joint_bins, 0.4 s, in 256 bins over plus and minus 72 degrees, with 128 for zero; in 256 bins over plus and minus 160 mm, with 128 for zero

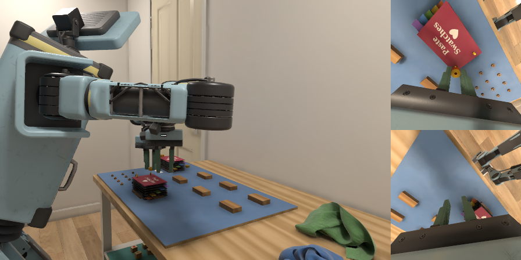R joints 110 50 -88 137 88 -91 28, 340 -181 142, 0 0 -100, -86 51 0, 28. L joints 108 22 -93 115 82 -87 131, 387 43 94, 0 0 -100, -61 79 0, 22. Torso joints 427. Base. Camera -22 -947 358, 52 85 -11, 85 -52 1

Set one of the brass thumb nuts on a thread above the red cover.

128 128 128 128 128 128 128 65 126 127 127 128 126 129 129 1 128 128 128 128
